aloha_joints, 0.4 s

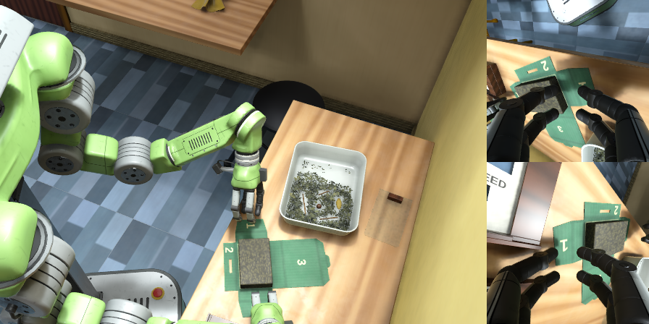R joints 16 -17 75 52 152 155 24, 480 -169 827, 1 57 -82, 1 82 57, 24, tips 18 -20 147, 18 20 147, -18 20 147, -18 -20 146. L joints 0 -19 73 65 143 158 13, 466 82 844, -1 -47 -88, 38 81 -44, 24, tips 18 20 147, 18 -20 147, -18 -20 147, -18 20 147. Torso joints 592. Base. Camera 410 -546 1907, 4 60 -80, 100 -8 0
[0.008, -0.326, 1.267, 1.140, 2.498, 2.754, 0.231, 0.19, 0.018, 0.020, 0.147, 0.018, -0.020, 0.147, -0.018, -0.020, 0.147, -0.018, 0.020, 0.147, 0.283, -0.292, 1.309, 0.916, 2.651, 2.700, 0.422, 0.19, 0.018, -0.020, 0.147, 0.018, 0.020, 0.147, -0.018, 0.020, 0.147, -0.018, -0.020, 0.146, 0.592, 0.000, 0.000, 0.000]

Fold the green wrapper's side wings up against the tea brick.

[0.131, -0.238, 1.036, 1.230, 2.677, 2.717, 0.525, 0.19, 0.018, 0.021, 0.147, 0.018, -0.020, 0.147, -0.018, -0.020, 0.147, -0.018, 0.020, 0.147, 0.296, -0.275, 1.233, 0.940, 2.725, 2.649, 0.447, 0.19, 0.018, -0.020, 0.147, 0.018, 0.020, 0.147, -0.018, 0.020, 0.147, -0.018, -0.020, 0.147, 0.592, 0.000, 0.000, 0.000]
